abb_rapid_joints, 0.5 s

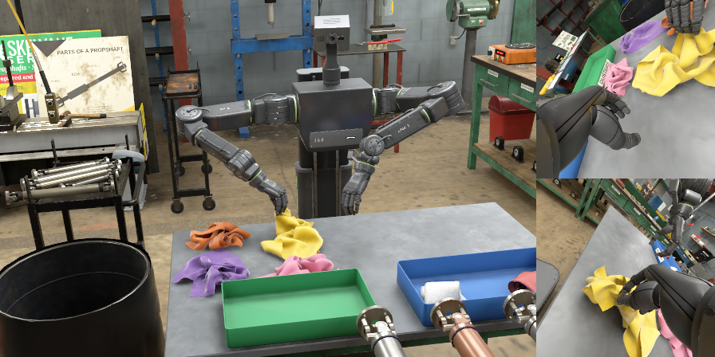R joints 96 90 -116 129 107 -41 -47, 355 -248 905, 3 8 -100, 34 94 9, 0, tips 15 41 104, 17 53 105, 3 40 106, -11 41 102, -23 42 92. L joints 107 23 -117 109 74 -41 46, 469 -27 943, -6 7 -100, -64 76 9, 36, tips 13 -15 104, 17 -63 106, 3 -64 105, -10 -64 102, -23 -66 92. Torso joints 708. Base. Camera 2143 -459 1735, -92 9 -37, 12 99 -4
T_ROB_R: MoveAbsJ [95.6,90.1,-115.6,129.1,107.3,-40.5,-46.8], vmax, fine, tool0;
T_ROB_R: g_MoveTo 0.0;
T_ROB_R: Set_thumb [15.2,40.9,104.1];
T_ROB_R: Set_index [17.1,53.1,105.4];
T_ROB_R: Set_middle [2.7,40.5,106.2];
T_ROB_R: Set_ring [-10.6,40.6,102.3];
T_ROB_R: Set_little [-23.2,42.1,92.1];
T_ROB_L: MoveAbsJ [107.0,22.8,-116.7,109.4,74.5,-40.9,45.9], vmax, fine, tool0;
T_ROB_L: g_MoveTo 36.0;
T_ROB_L: Set_thumb [12.7,-14.9,104.5];
T_ROB_L: Set_index [17.2,-63.2,105.6];
T_ROB_L: Set_middle [3.4,-63.8,105.3];
T_ROB_L: Set_ring [-10.4,-64.0,102.3];
T_ROB_L: Set_little [-23.3,-66.2,91.9];
Set_torso [707.6];
Set_base [0.0,0.0,0.0];

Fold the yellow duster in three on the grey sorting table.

T_ROB_R: MoveAbsJ [95.0,92.5,-116.3,127.7,115.0,-37.8,-55.3], vmax, fine, tool0;
T_ROB_R: Set_thumb [14.4,55.1,97.8];
T_ROB_R: Set_index [16.8,45.8,103.3];
T_ROB_R: Set_middle [3.8,34.1,102.8];
T_ROB_R: Set_ring [-10.6,40.5,102.3];
T_ROB_R: Set_little [-23.1,42.1,92.1];
T_ROB_L: MoveAbsJ [102.8,25.9,-116.1,120.3,55.0,-37.0,56.2], vmax, fine, tool0;
T_ROB_L: g_MoveTo 34.2;
T_ROB_L: Set_thumb [12.7,-15.9,104.5];
T_ROB_L: Set_index [17.2,-62.2,105.6];
T_ROB_L: Set_middle [3.4,-62.8,105.3];
T_ROB_L: Set_ring [-10.4,-63.0,102.3];
T_ROB_L: Set_little [-23.3,-65.2,91.9];
